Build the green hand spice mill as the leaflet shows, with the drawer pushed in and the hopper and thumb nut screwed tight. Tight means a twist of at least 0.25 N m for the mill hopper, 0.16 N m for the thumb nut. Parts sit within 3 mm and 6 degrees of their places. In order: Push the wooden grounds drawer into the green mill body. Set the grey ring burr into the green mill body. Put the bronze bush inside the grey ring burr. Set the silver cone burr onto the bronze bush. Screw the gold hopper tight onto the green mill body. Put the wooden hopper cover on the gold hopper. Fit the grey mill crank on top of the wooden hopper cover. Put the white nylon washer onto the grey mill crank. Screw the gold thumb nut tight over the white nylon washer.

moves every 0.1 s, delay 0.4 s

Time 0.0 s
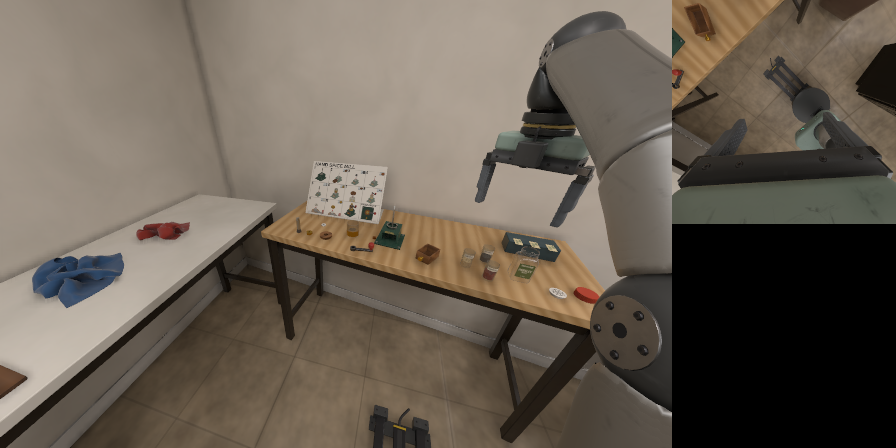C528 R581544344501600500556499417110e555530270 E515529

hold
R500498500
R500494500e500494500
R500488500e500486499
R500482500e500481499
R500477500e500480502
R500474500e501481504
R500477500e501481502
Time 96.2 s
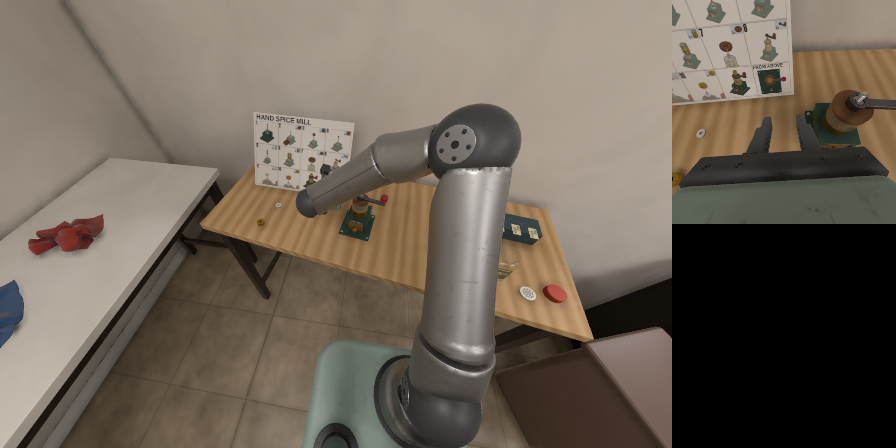C551 R493640393517565574598500478035e543541314 E509551

R451516516502496500500e468531517
R451516516502496500500e467532514
R452517517502497500500e466534511
R453519517502497500500e466536509
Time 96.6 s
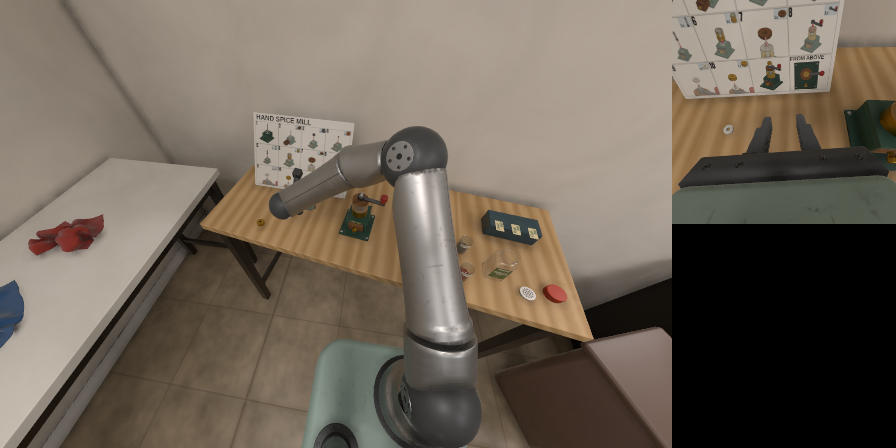C551 R471647401513563577599500483035e531554326 E509551

R461522517502497500500e471535508
R475525516502497500500
R487524513
R495518508
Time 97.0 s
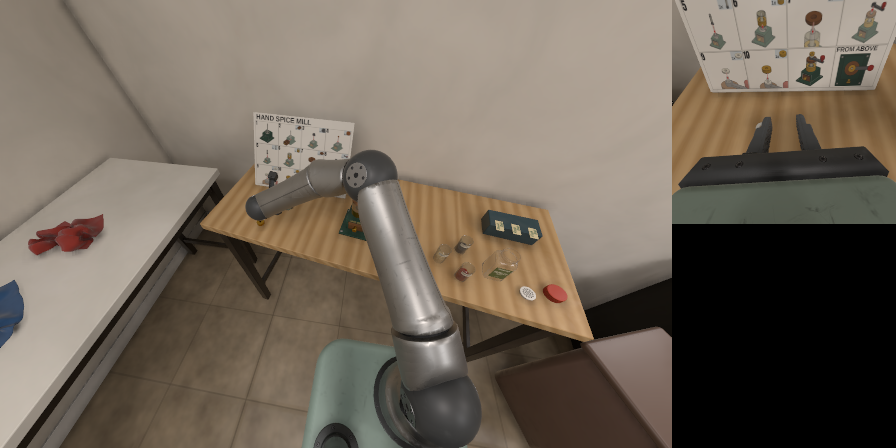C551 R450655408510561579599500488035e516568333 E509551

R499511505
R500506504
R500504502
R501502501
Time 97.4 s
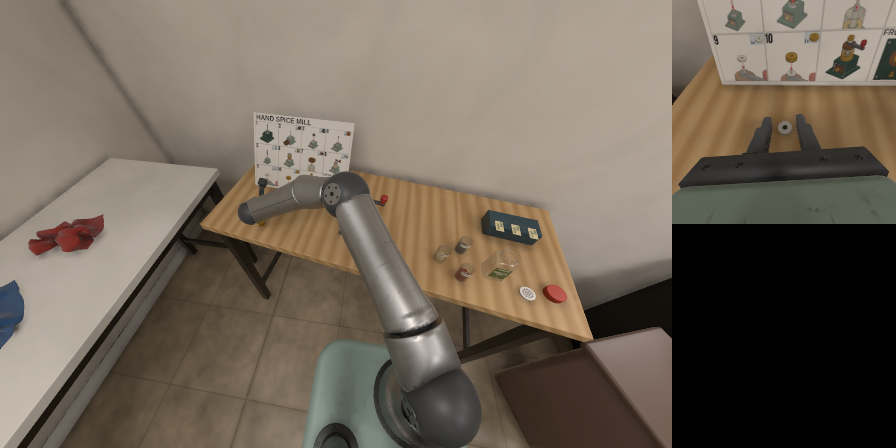C551 R440666414508559580600499491035e506582336 E509551

hold
hold
hold
R500506501
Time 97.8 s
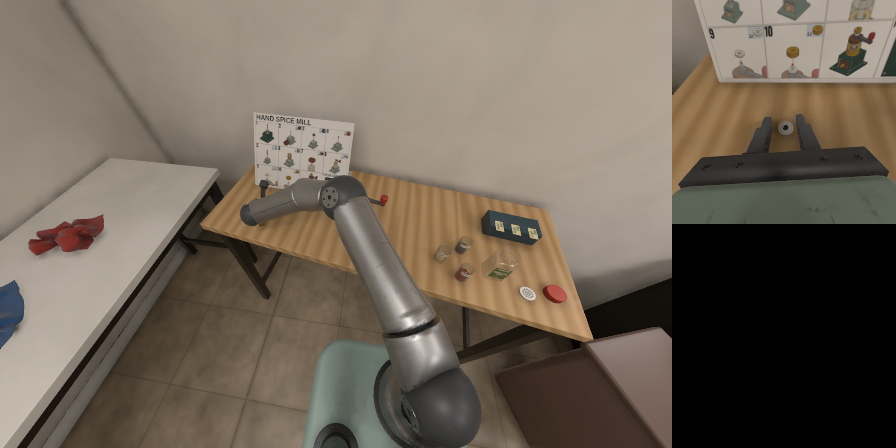C551 R440668415508559580600500491035e505585336 E509551

R501511503
R501510503
R501505501
hold
hold
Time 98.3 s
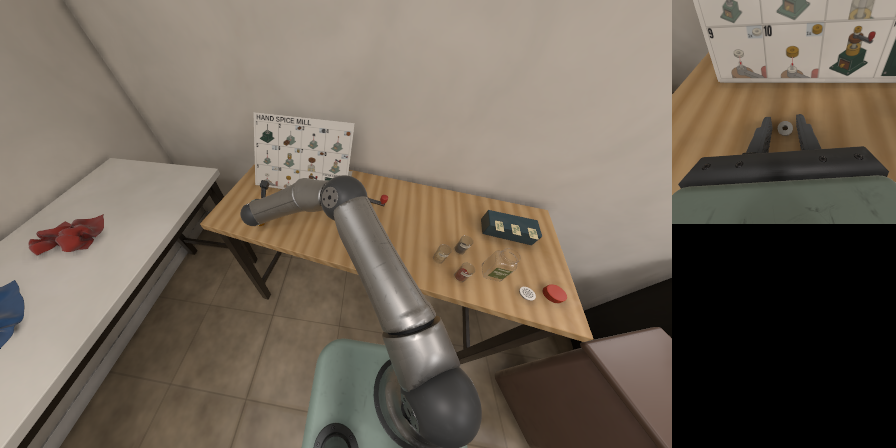C551 R440668416507559580600500491035e505586337 E509551

R500500501500500500466
hold
hold
hold
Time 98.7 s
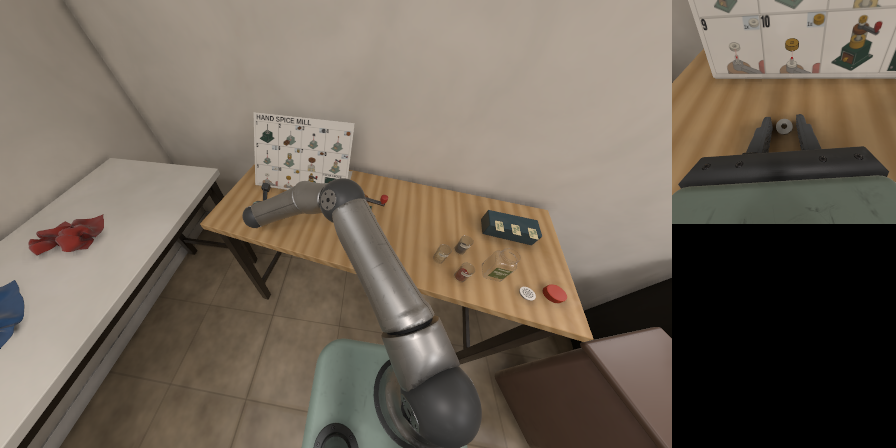C551 R440672416508559580600500491035e504588337 E509551

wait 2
R502488499
R505476498e510484499
R517467495500502500500
R529466492500504500500
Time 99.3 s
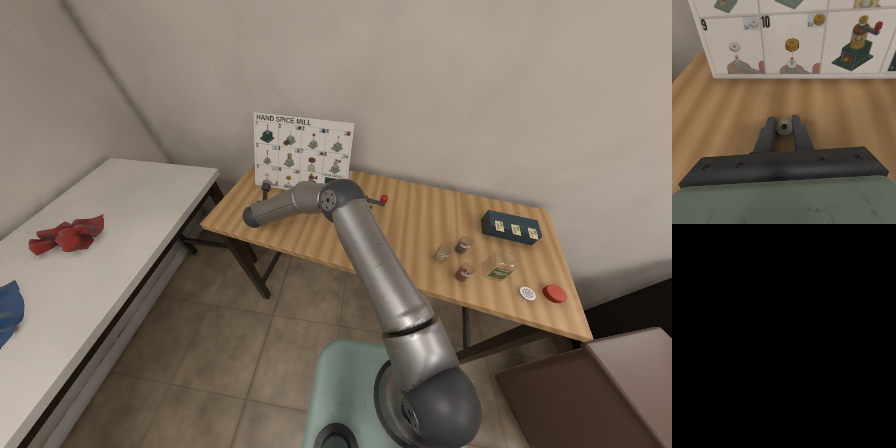C551 R440672417508559580600500491023e504588337 E509551

R539467489500505500500
R545472488500506500500e531465492
R548475488500506500500e532467490
R548475487499506500500e531467487
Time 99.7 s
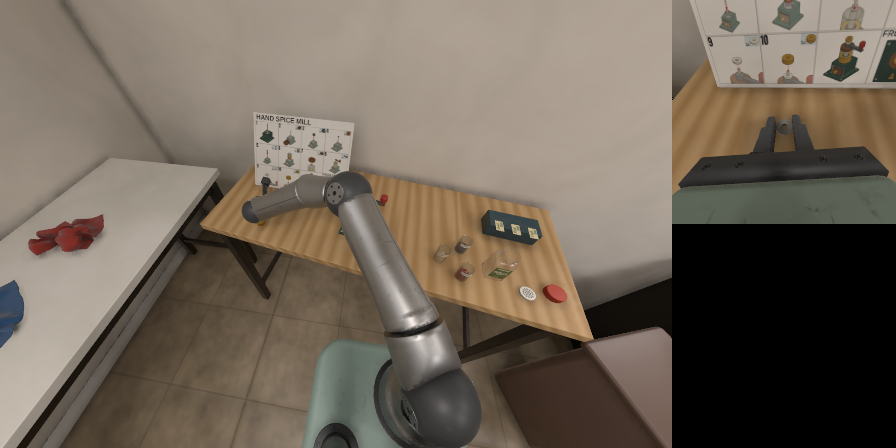C551 R444663415508559580599500490023e509581336 E509551

R547475487499506500500e529468484
R547475487500506500500e527469481
R547475487500506500500e526469478
R547475486499507500500e525470476
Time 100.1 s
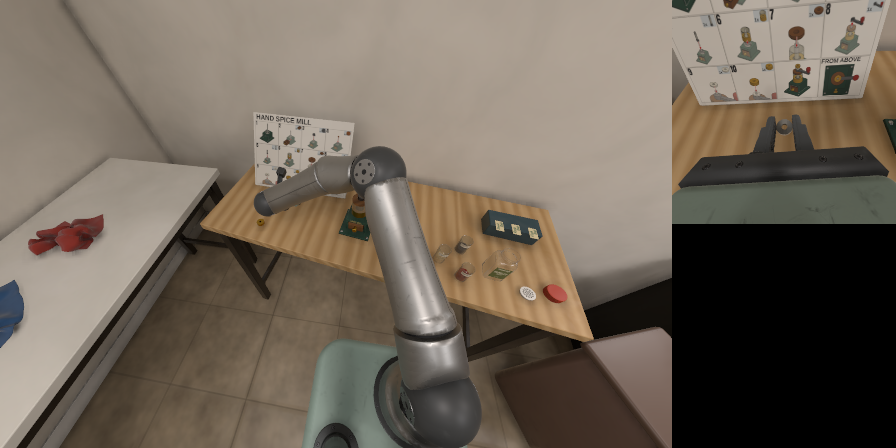C551 R462650410514558580598500482023e522564332 E509551

R547475487499506500500e524472473
R547476487500506499500e522473470
R549480486500506499500e520475469
R549485486500505500500
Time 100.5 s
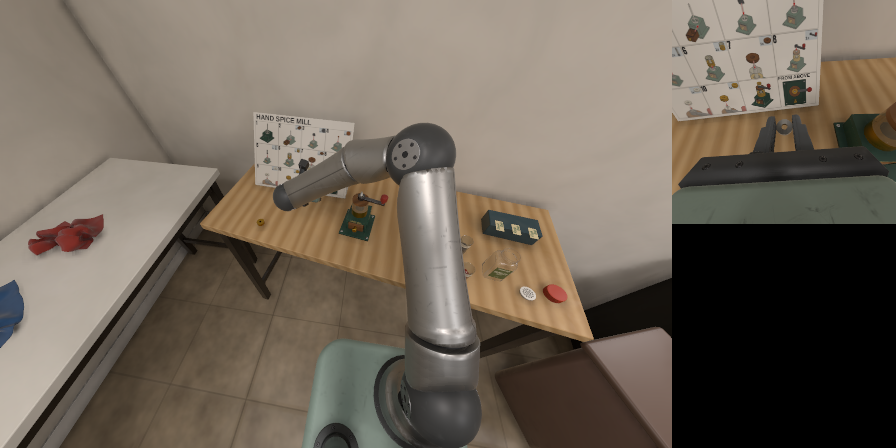C551 R483639404521559578597500474023e534550324 E509551

R544493488
R536499490499501500500
R525502493499501500500
R516503496
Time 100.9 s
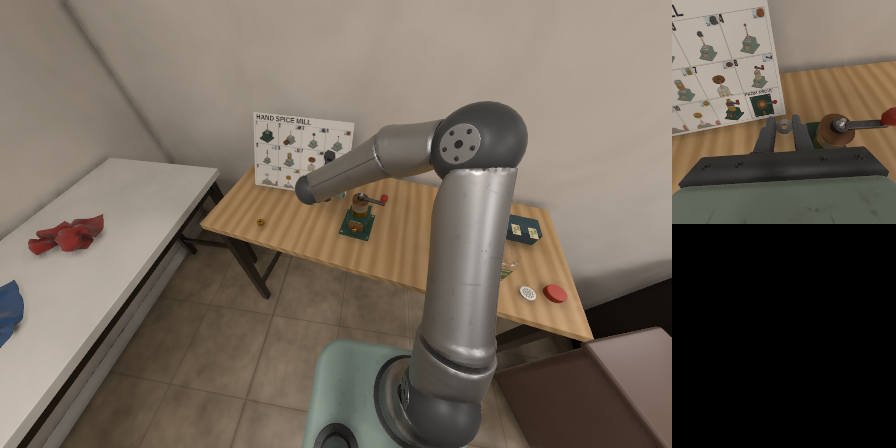C551 R504628398528559576594500465023e544538311 E509551

R509503498
R506502499
hold
R501500499
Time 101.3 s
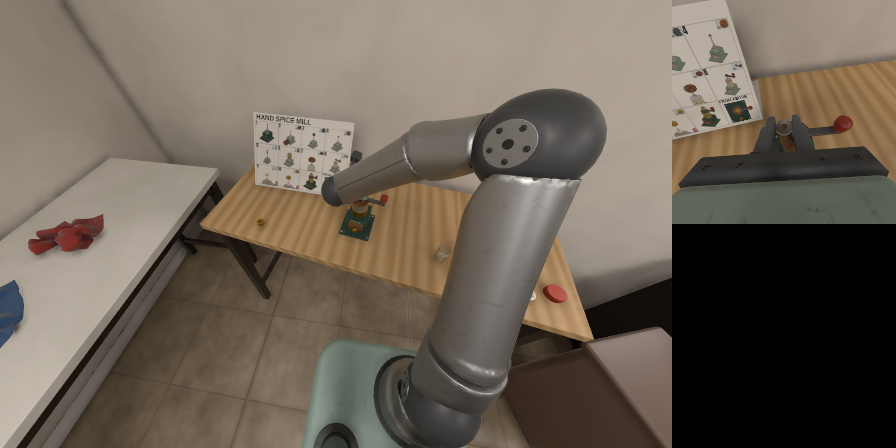C551 R519627394530559575593500463023e549532301 E509551

hold
hold
hold
R500504501
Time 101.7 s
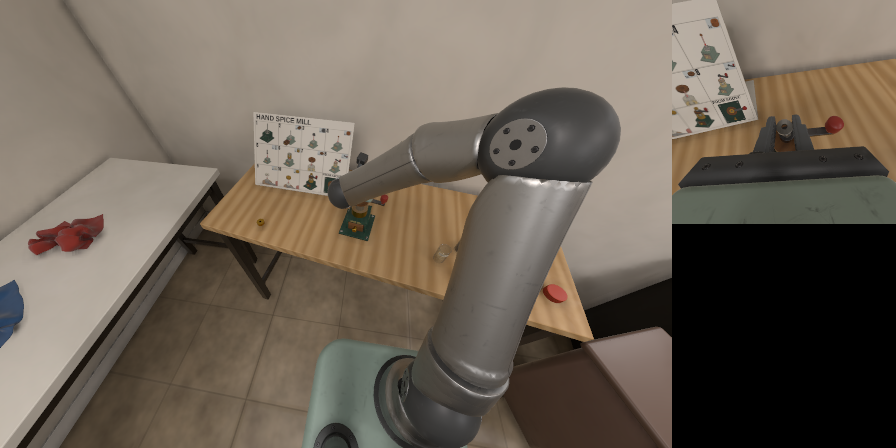C551 R523628393530559575593500463023e550531300 E509551

R500509501501500499500
R500511500
R500510500
R501508500
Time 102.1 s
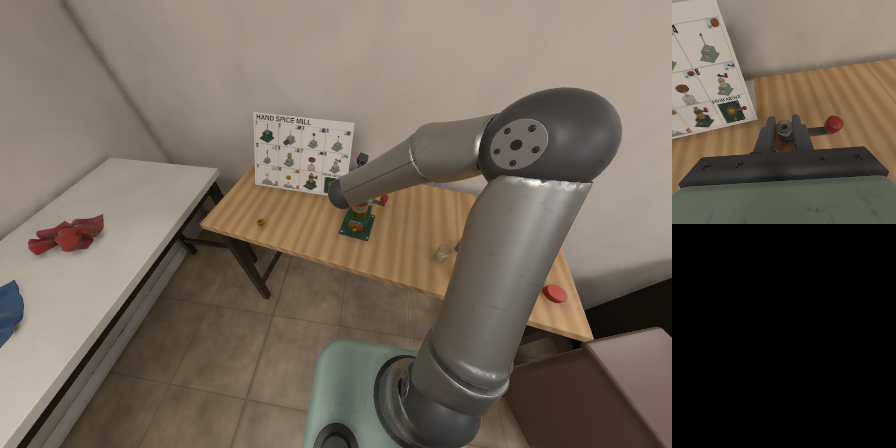C551 R523628393530559575593500463023e550531300 E509551

R501506500
R500503500
R500502500500500500511
hold
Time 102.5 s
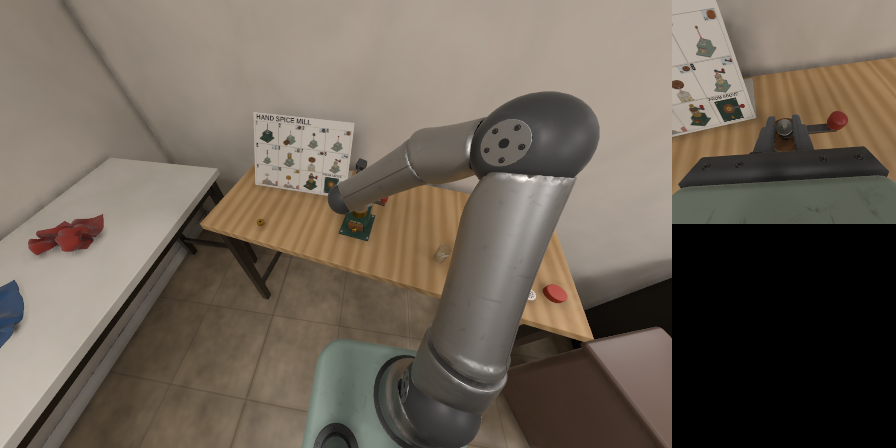C551 R523632393531558575593499463023e550533303 E509551

hold
hold
hold
hold
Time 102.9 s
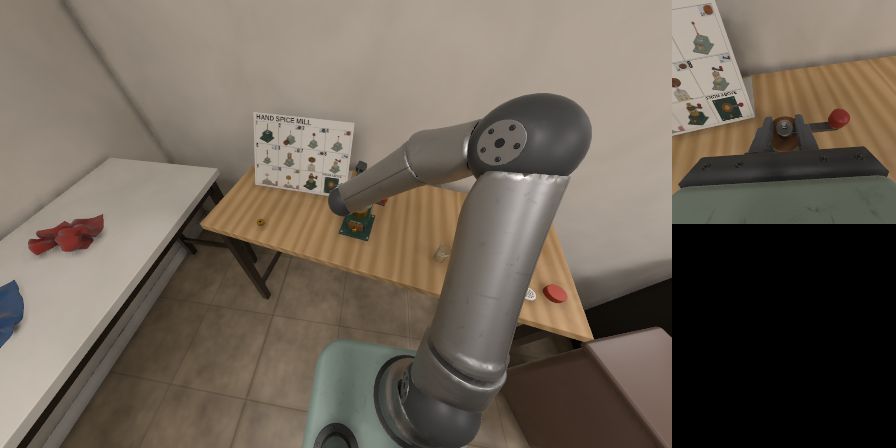C551 R523634393531558575593499463031e550534305 E509551

R495495490e500496494
R487492481498499501500
R474494479495497502500
R461500482492494503500
R452509491489492503500
R449517500487490504500
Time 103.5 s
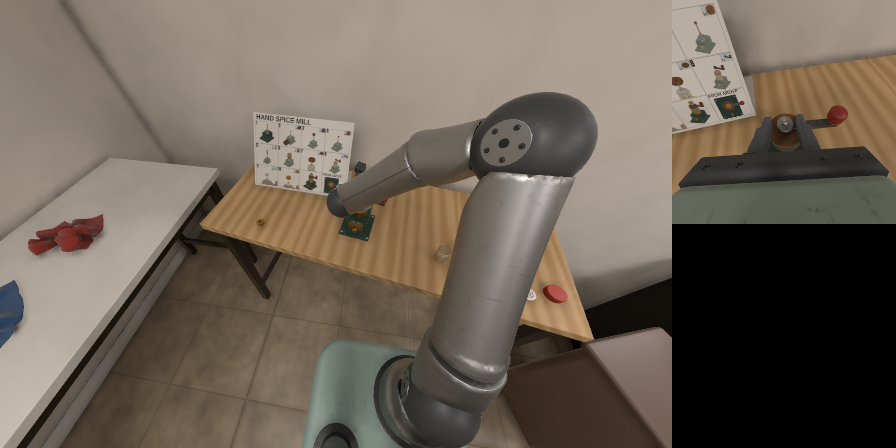C551 R522633390530559575593500463034e550534304 E509551

R448521505486489504500e498520531
R449520505486489503503e497524534
R449520505485489503500e493527534
R449520505485489503503e490530534
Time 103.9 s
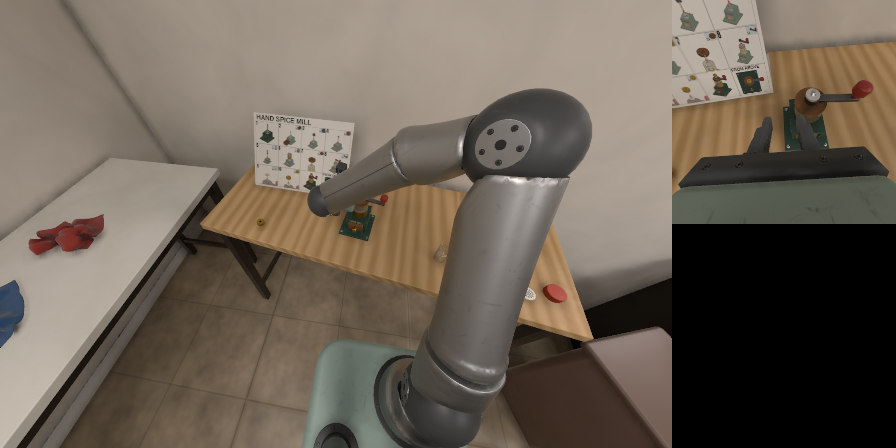C551 R504634384520570569596499472034e547532302 E509551

R450520504486489502500e488534534
R450520504486489501500e484538533
R450519504486489500500e478540531
R450519504486489500500e473543528
